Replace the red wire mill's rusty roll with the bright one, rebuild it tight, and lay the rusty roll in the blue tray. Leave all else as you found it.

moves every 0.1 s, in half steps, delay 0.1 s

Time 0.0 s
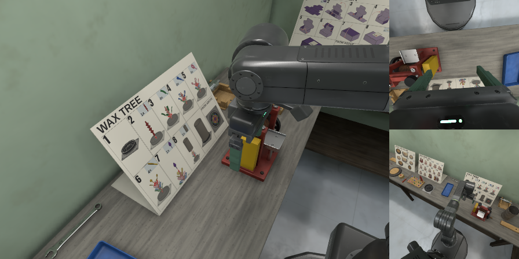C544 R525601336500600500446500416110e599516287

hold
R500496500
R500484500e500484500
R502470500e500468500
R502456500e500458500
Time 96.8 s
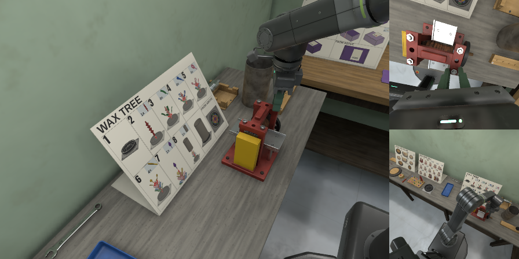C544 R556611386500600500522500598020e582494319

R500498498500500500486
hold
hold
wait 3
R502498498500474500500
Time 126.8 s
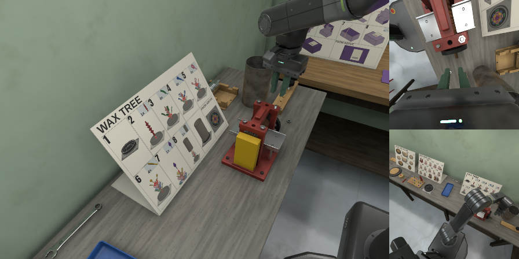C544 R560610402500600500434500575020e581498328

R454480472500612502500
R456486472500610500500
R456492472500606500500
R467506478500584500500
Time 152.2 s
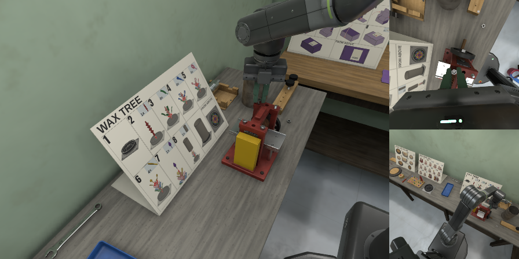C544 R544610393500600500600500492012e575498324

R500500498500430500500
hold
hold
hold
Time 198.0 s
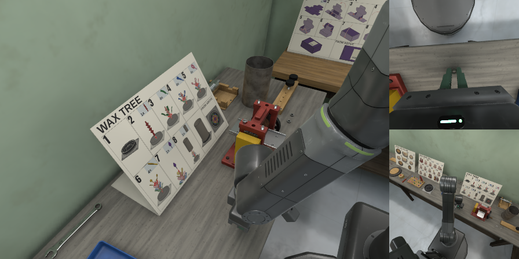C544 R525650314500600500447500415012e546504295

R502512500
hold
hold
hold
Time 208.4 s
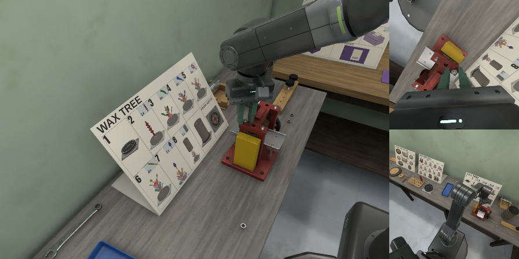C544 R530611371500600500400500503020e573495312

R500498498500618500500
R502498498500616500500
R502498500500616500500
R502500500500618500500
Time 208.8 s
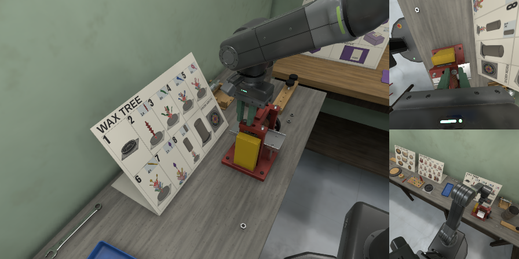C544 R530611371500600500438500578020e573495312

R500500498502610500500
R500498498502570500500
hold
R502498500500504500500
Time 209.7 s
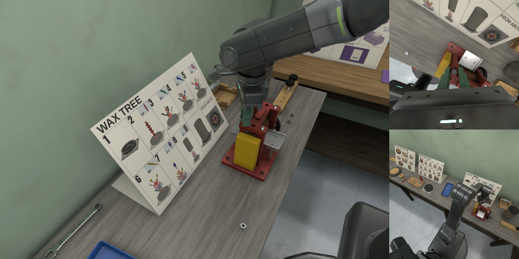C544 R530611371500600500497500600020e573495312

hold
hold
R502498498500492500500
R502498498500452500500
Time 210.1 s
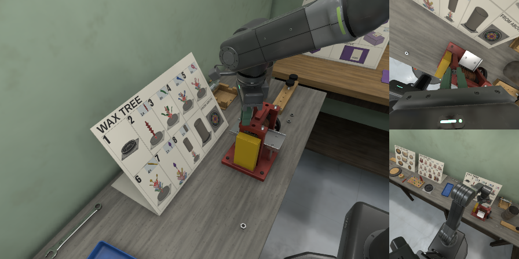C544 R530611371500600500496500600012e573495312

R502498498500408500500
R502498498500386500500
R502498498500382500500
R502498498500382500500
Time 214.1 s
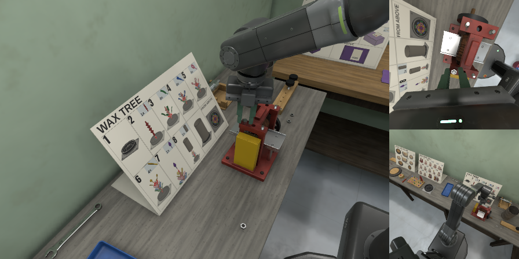C544 R530611371500600500590500457020e573494312

R502498500500618500500
R502498498500616500500
R502500498500616500500
R500500498500618500500
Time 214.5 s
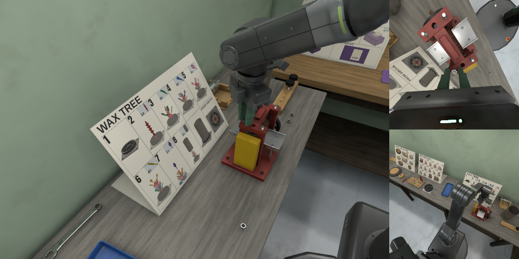C544 R530611371500600500526500403020e573494312

R502500498500618500500
R502498498500618500500
R502498498500618500500
R500498500500618500500
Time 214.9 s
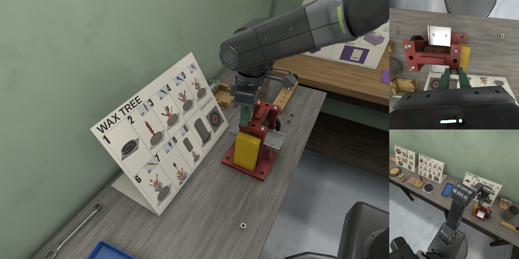C544 R531611371500600500442500418020e573494312

R500498500500618500500
R502500498500618500500
R502500498500616500500
R502498498500616500500
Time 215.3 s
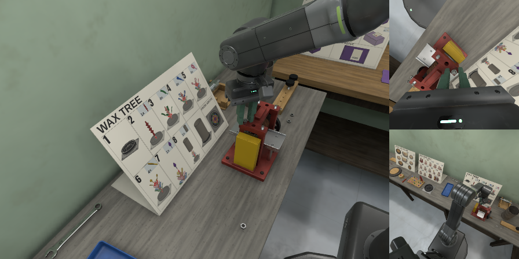C544 R530611371500600500400500492020e573495312

R500498498500618500500
R500498498502618500500
R502500498502618500500
R502500498500618502500
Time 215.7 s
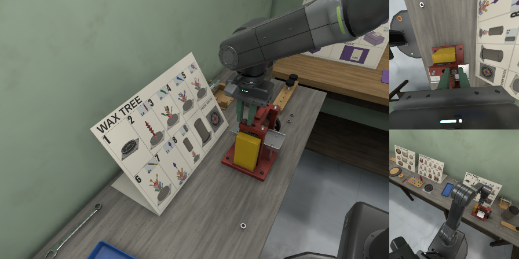C544 R530611371500600500430500571020e573494312

R502498500500618502500
R502498500500610500500
R500498498500568500500
R500500498500524500500
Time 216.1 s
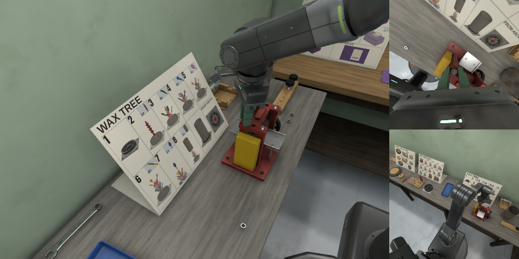C544 R530611371500600500495500600020e573494312

R502498498500504500500
hold
R502498500500500500486
hold
R500500498
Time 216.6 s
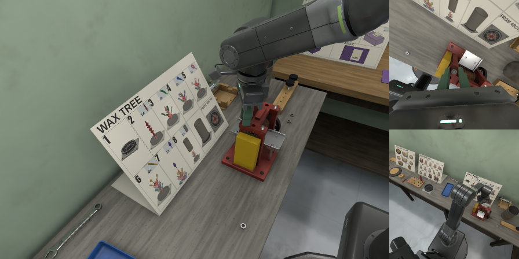C544 R531611371500600500497500600020e573494312

hold
hold
hold
R500500498500492500500
R500498498500452500500
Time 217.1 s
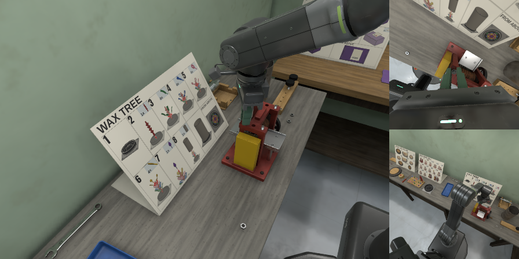C544 R530611371500600500495500600012e573495312

R500498498500408500500
R500498498500386500500
R500498498500382500500
R502498498500382502500
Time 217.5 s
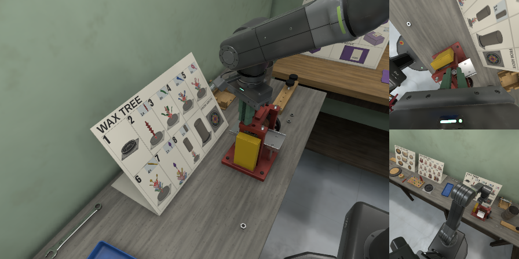C544 R530611371501600500427500568012e573494312

R502498498500382502500
R502498498500384500500
R502498498500384500500
R502498498500382500500
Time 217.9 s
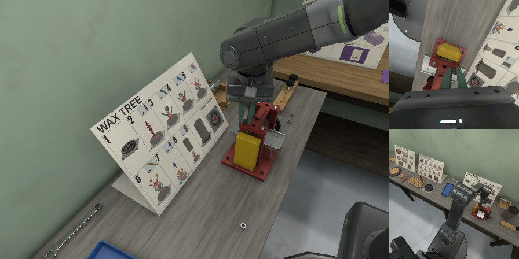C544 R530610371500600500401500489012e573494312

R502498498500382500500
R502498498500382500500
R502498498500382500500
R502498498500382500500
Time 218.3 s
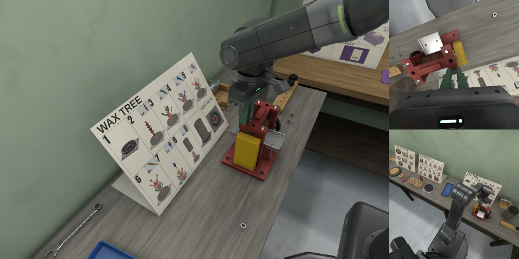C544 R530610371500600500436500423012e573494312

R502498498500382500500
R502498498500382500500
R502498498502382500500
R502498498502384500500
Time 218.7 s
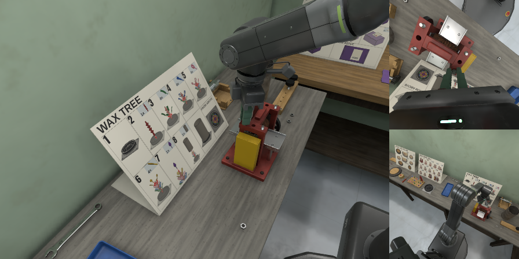C544 R530610371500600500529500404012e573494312

R502498500500384500500
R502498500500382500500
R502498500500382500500
R502498500502382500500
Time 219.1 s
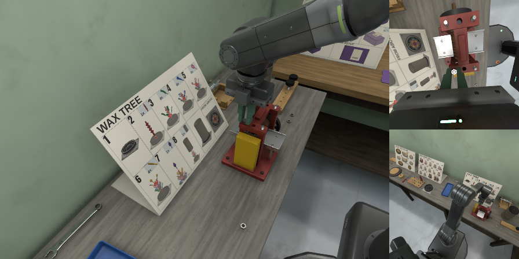C544 R530610371500600499592500460012e573494312

R502498500502382500500
R502498500500382500500
R502498500500390500500
R502500500500432500500
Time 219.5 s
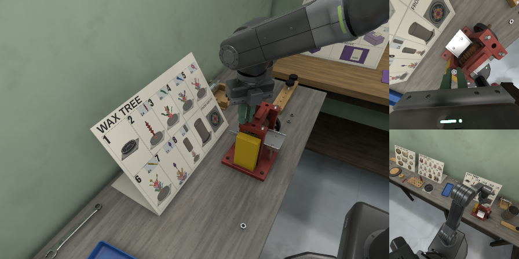C544 R530610371500600500590500543012e573494312

R502500500500474500500
hold
hold
R502500500500502500510
R502500500500502500508
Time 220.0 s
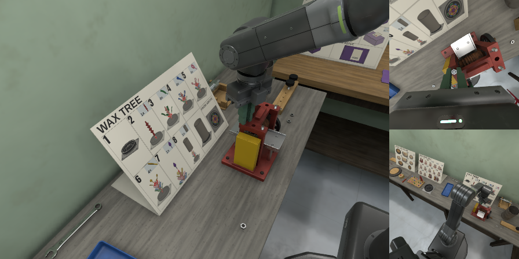C544 R530610371500600500585500553012e573494312

hold
hold
R500498498500508500500
R500498498500548500500
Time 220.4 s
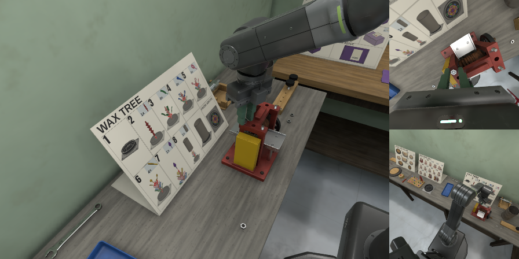C544 R531610371500600500586500551020e573494312

R500498498500592500500
R502498498502614500500
R502498498502618500500
R502500498500618500500
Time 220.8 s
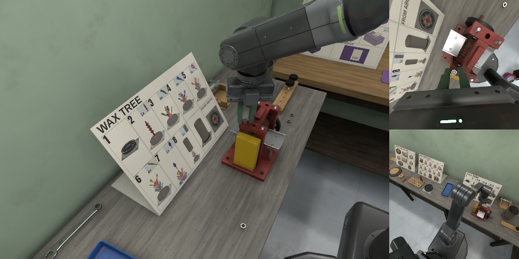C544 R530610371500600500597500478020e573494312

R502500498500618500500
R500498498500618500500
R500498498500616500500
R502498500500616500500
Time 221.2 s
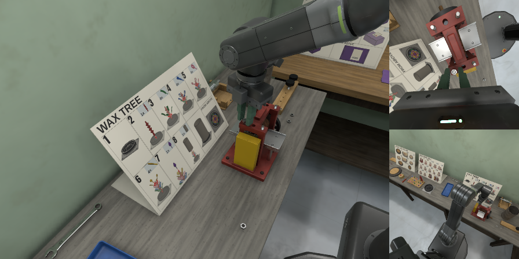C544 R530610371500600500546500411020e573494312

R502500500500618500500
R502500498500618500500
R502498498500618500500
R500498498500618500500
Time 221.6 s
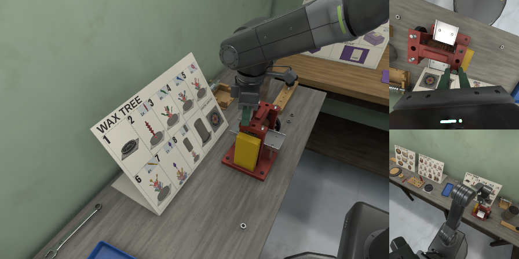C544 R531610371500600500461500408020e573494312

R500498498500618500500
R502500498500618500500
R502498498500618500500
R502498500500616500500
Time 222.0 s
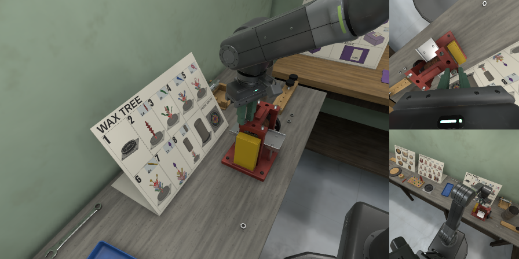C544 R530610371500600500404500471020e573494312

R500498500500616500500
R500500498500618500500
R502500498500618500500
R502500498500618500500
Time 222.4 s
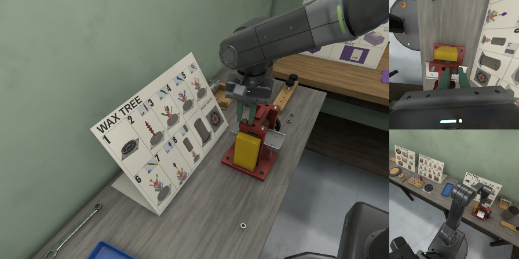C544 R530610371500600500416500554020e573494312

R502498498500618500500
R500498498500618500500
R502498498502610500500
R502500500502568500500
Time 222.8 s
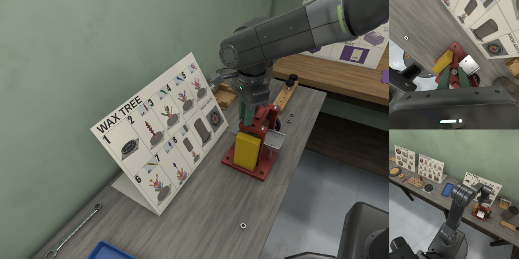C544 R530610371500600500486500599020e573494312

R502498498500524500500
R500498498500504500500
hold
hold
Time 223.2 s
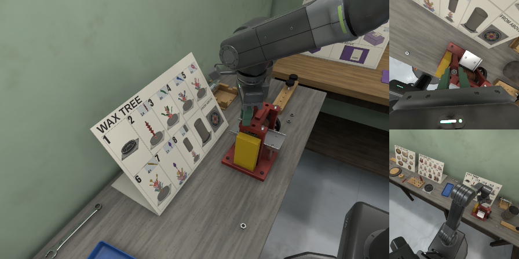C544 R530610371500600500497500600020e573494312

R502500500500500500486
hold
hold
hold
hold
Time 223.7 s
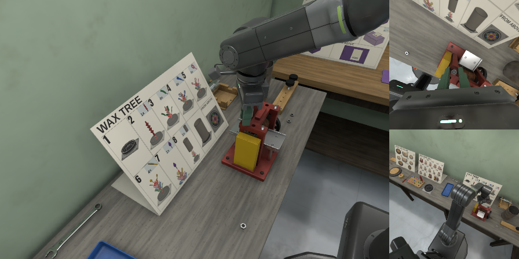C544 R530610371500600500497500600013e573494312

hold
R502498498500492500500
R502498498500452500500
R502498498500408500500
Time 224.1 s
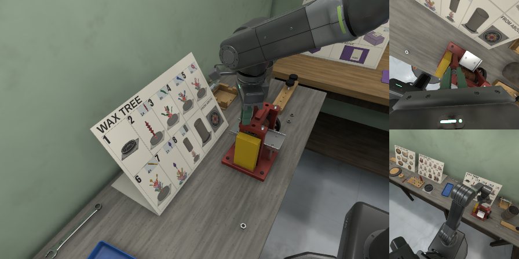C544 R530610371500600500482500598012e573494312

R502498498500386500500
R502498498500382500500
R502498498500382500500
R502498498500382500500
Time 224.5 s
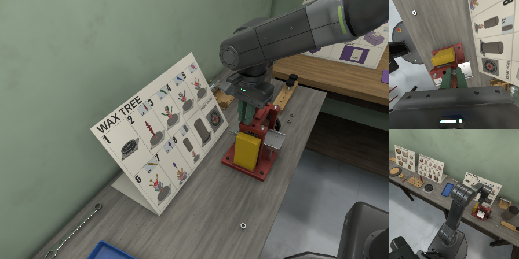C544 R530610371500600500414500551012e573494312

R502498498500384500500
R502498498500384500500
R502498498500382500500
R502498498500382500500
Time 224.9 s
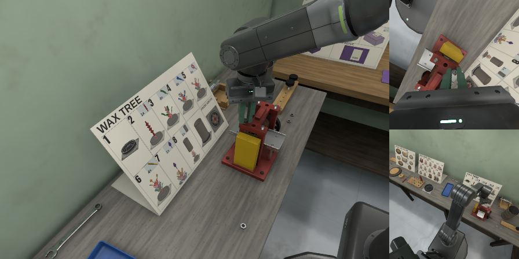C544 R530610371500600500406500467012e574494312

R502498498500382500500
R502498498500382500500
R502498498500382500500
R502498498500382498500
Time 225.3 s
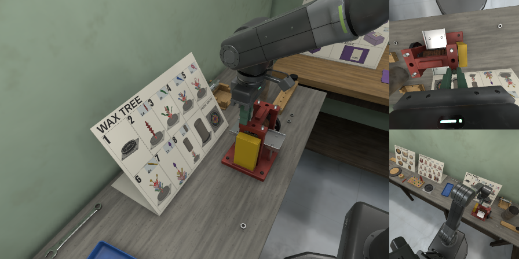C544 R530610371499600500465500406012e574494312

R502498498500382498500
R502498498500382500500
R502498498500384500500
R502498498500384500500
